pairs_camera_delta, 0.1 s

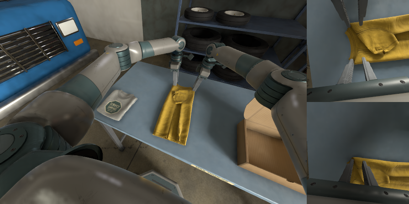R 284 -100 769, -13 63 76, -35 69 -63, 31. L 159 -143 803, 10 70 71, -35 69 -63, 31. Base. Head 25 50. Camera 571, 0 -64 -77

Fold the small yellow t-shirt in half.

R: position x=+0 y=+12 z=+15 rotation rx=+0.1 ry=+0.0 rz=+0.0 | L: position x=+0 y=+13 z=+16 rotation rx=+0.1 ry=+0.1 rz=+0.0 | base forward=+0 left=+0 turn_left=+0.0
